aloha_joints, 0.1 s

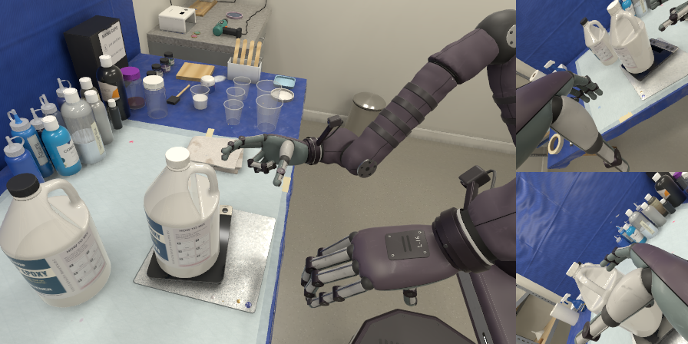R joints 1 33 8 116 -23 -51 81, 722 -63 277, 46 89 2, 89 -46 -2, 114, tips 15 -25 137, 24 109 141, 6 109 141, -9 32 70, -23 32 62. L joints -15 -5 6 125 -48 39 47, 521 183 308, 0 0 -100, -100 0 0, 114, tips 15 24 137, 21 -109 141, 4 -109 141, -13 -110 136, -28 -111 118. Torso joints 512. Camera 657 428 713, 8 -74 -67, -98 -17 8
[-0.265, -0.079, 0.099, 2.173, -0.833, 0.677, 0.817, 1.00, 0.015, 0.024, 0.137, 0.021, -0.109, 0.141, 0.004, -0.109, 0.141, -0.013, -0.110, 0.136, -0.028, -0.111, 0.118, 0.012, 0.572, 0.132, 2.032, -0.397, -0.893, 1.411, 1.00, 0.015, -0.025, 0.137, 0.024, 0.109, 0.141, 0.006, 0.109, 0.141, -0.009, 0.032, 0.070, -0.023, 0.032, 0.062, 0.512]

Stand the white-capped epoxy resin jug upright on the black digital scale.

[-0.265, -0.078, 0.099, 2.173, -0.835, 0.676, 0.818, 1.00, 0.015, 0.024, 0.137, 0.021, -0.109, 0.141, 0.004, -0.109, 0.141, -0.013, -0.110, 0.136, -0.028, -0.111, 0.118, 0.033, 0.481, 0.135, 2.152, -0.416, -0.922, 1.421, 1.00, 0.015, -0.025, 0.138, 0.024, 0.109, 0.141, 0.006, 0.109, 0.140, -0.009, 0.032, 0.070, -0.023, 0.032, 0.062, 0.512]
